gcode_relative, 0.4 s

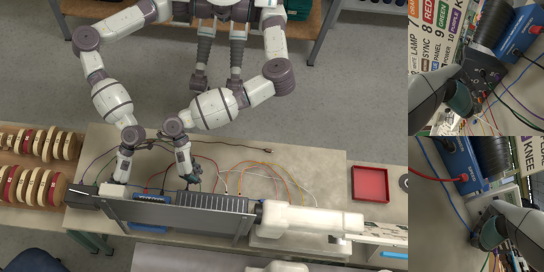R 937 -375 22, 19 -55 -81, 98 14 14, 3, tips 20 42 154, 24 75 155, 8 55 93. L 895 -2 135, 5 58 -81, -99 -5 -10, 7, tips 21 -38 153, 24 -78 155, 9 -54 92. Base. Camera 1466 73 1757, -42 -4 -91, -13 99 1

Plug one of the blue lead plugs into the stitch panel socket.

T1 G91 G1 X0.0 Y0.0 Z0.0 A0.0 B0.0 C0.0 S0.0
T1 M100 (thumb) 0.9 7.4 -2.4
T1 M100 (index) 1.6 -6.4 -2.7
T1 M100 (middle) 0.0 -1.0 -3.6
T2 G91 G1 X0.0 Y0.0 Z0.0 A0.0 B0.0 C0.0 S7.7
